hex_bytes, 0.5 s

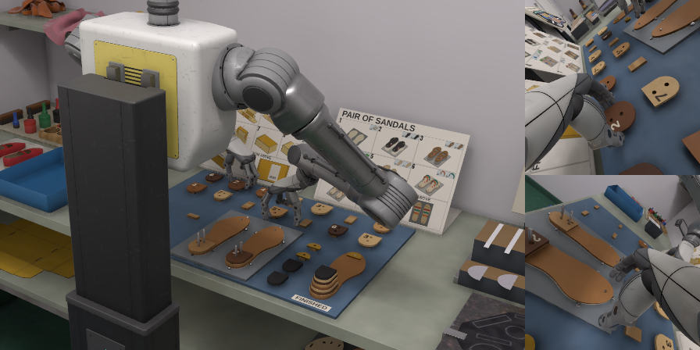R 76 922 1769, -1 100 0, -85 -1 53, 74, tips 11 6 134, 25 95 135, 7 96 135, -11 44 71. L -50 961 2092, 0 100 0, -85 0 53, 51, tips 13 -17 134, 26 -84 135, 7 -84 135, -11 -43 66. Base. Camera 989, 1 41 91, 100 -3 0

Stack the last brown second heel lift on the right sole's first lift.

1EF7688208117FF7FB4AC800800800800800800800800800800800800B066F1646800800800A6A8008008008008008008008008008007EC7C5800800800
